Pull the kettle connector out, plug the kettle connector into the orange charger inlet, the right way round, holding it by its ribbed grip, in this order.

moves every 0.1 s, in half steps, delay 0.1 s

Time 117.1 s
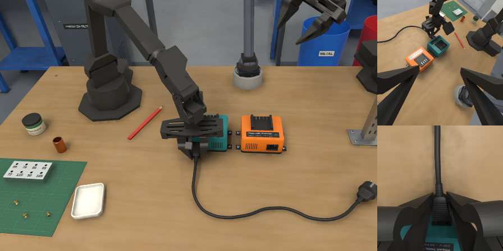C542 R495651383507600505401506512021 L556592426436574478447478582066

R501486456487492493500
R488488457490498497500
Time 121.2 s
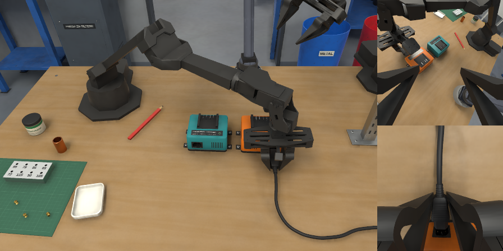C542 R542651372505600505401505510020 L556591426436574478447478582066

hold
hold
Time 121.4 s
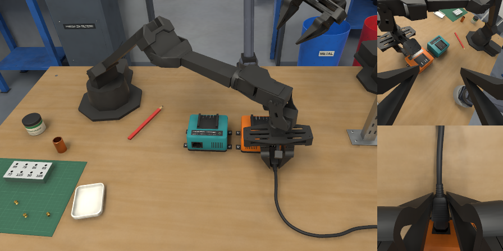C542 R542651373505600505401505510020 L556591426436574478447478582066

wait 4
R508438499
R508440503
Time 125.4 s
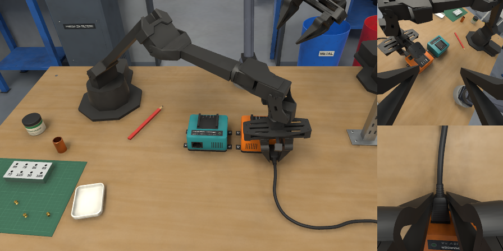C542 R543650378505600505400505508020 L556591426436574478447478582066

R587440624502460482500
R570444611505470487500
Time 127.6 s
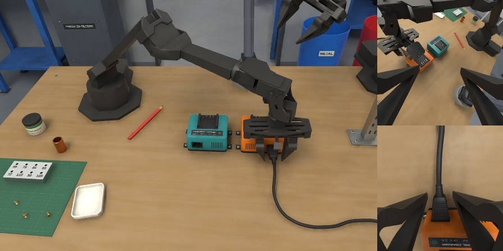C542 R542649378504600505401503511040 L556591426436574478447478582066

R507452491497500494500
R505438485497500494517
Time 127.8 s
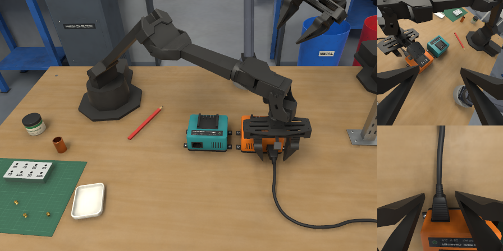C542 R542649378504600505401503511050 L556591426436574478447478582066

R500416484493500489500
R496404484488500481500
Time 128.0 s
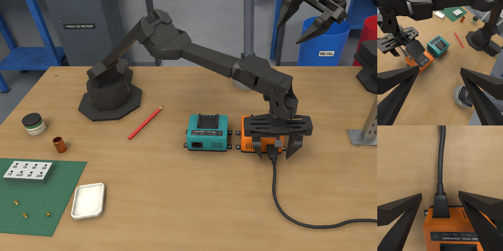C542 R542647377504600505401503511064 L556591426436574478447478582066

R497384486481500472500
R499360488476500464500
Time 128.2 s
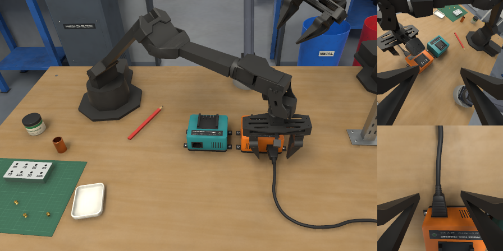C542 R541645377505600504401505511066 L556591426436574478447478582066

R492348497474500458500
R480350504471500455500
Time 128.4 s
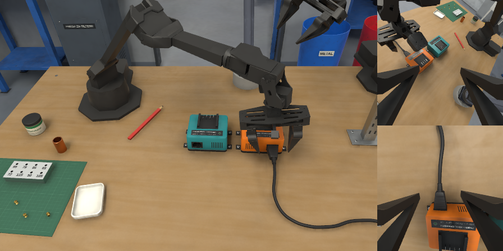C542 R541638376513599499401513510066 L556591426436574478447478582066

R473360511471500455500
R471374513474500458500
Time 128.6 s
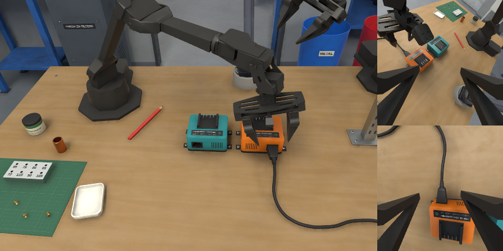C542 R540631377522597494403522509066 L556591426436574478447478582066

R479400510
R486424505486502479500
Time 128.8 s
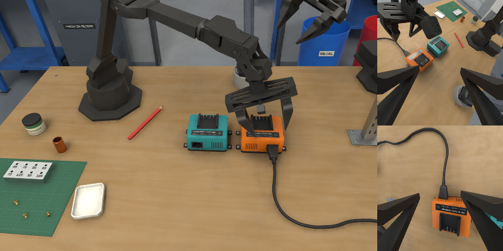C542 R538625378530595488405531507066 L556591426436574478447478582066

hold
hold
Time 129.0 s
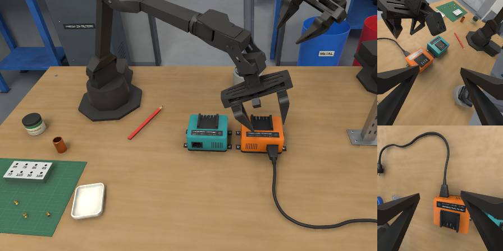C542 R537623378533593486406534507066 L556591426436574478447478582066

hold
R500452498
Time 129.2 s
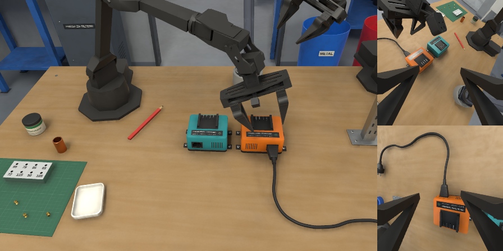C542 R536623378533593486406535507066 L556591426436574478447478582066

hold
hold
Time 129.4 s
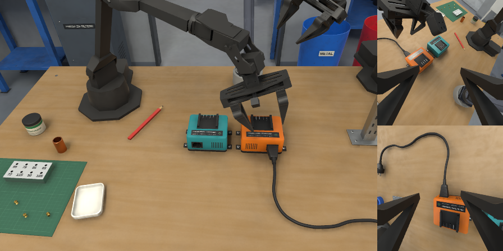C542 R536623378533593486406535507066 L556591426436574478447478582066

hold
hold
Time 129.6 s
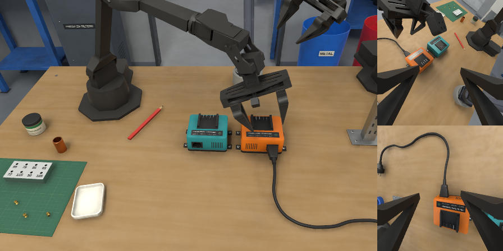C542 R536623378533593486406535507066 L556591426436574478447478582066

hold
hold
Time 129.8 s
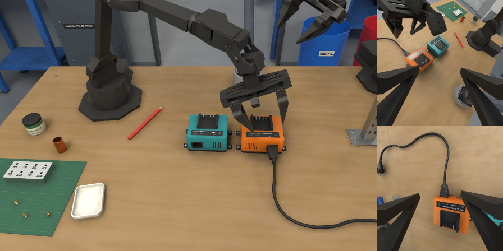C542 R536623378533593486406535507066 L556591426436574478447478582066

done
